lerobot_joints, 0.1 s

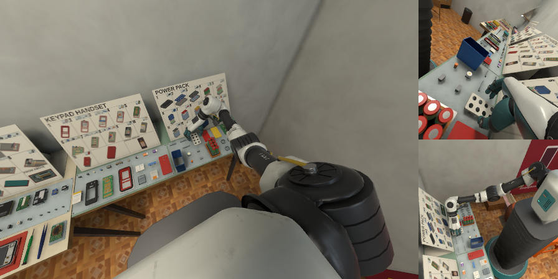R joints 38 18 43 -128 88 80, 526 -201 845, -1 2 -100, 10 100 2, 52, tips 15 16 125, 24 84 126, 6 80 125, -10 40 66, -21 39 59. Torso joints 414. Base. Head -29 54. Camera 60 -39 1506, 50 -28 -82, -48 -88 0
{"j1.pos": 37.8, "j2.pos": 17.6, "j3.pos": 42.9, "j4.pos": -128.4, "j5.pos": 88.4, "j6.pos": 79.5, "grip.pos": 54, "thumb_x.pos": 15.3, "thumb_y.pos": 15.5, "thumb_z.pos": 124.5, "index_x.pos": 23.8, "index_y.pos": 84.3, "index_z.pos": 125.7, "middle_x.pos": 6.1, "middle_y.pos": 80.2, "middle_z.pos": 125.3, "ring_x.pos": -9.9, "ring_y.pos": 40.0, "ring_z.pos": 65.6, "little_x.pos": -21.4, "little_y.pos": 39.0, "little_z.pos": 59.0, "t1.pos": 414.2, "forward.pos": 0.0, "left.pos": 0.0, "turn_left.pos": 0.0, "pan.pos": -28.7, "tilt.pos": 54.4}

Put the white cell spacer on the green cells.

{"j1.pos": 38.1, "j2.pos": 17.4, "j3.pos": 41.7, "j4.pos": -128.5, "j5.pos": 87.6, "j6.pos": 78.2, "grip.pos": 53, "thumb_x.pos": 15.3, "thumb_y.pos": 14.9, "thumb_z.pos": 124.6, "index_x.pos": 23.8, "index_y.pos": 80.6, "index_z.pos": 125.7, "middle_x.pos": 6.1, "middle_y.pos": 79.7, "middle_z.pos": 125.3, "ring_x.pos": -10.5, "ring_y.pos": 39.7, "ring_z.pos": 66.0, "little_x.pos": -21.4, "little_y.pos": 39.0, "little_z.pos": 59.5, "t1.pos": 414.2, "forward.pos": 0.0, "left.pos": -0.1, "turn_left.pos": 0.0, "pan.pos": -28.5, "tilt.pos": 54.5}
